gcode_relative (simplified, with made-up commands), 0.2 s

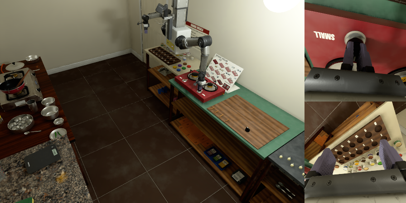R 199 -530 1138, 0 0 -100, -29 -96 0, 94. L 22 605 895, 0 -1 -100, 18 -98 1, 11. Base. Camera 1133 2082 2165, -28 -72 -63, -93 37 -1

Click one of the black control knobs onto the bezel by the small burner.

T2 G91 G1 X0.0 Y-0.6 Z-9.0 A0.0 B0.0 C0.0 S0.0
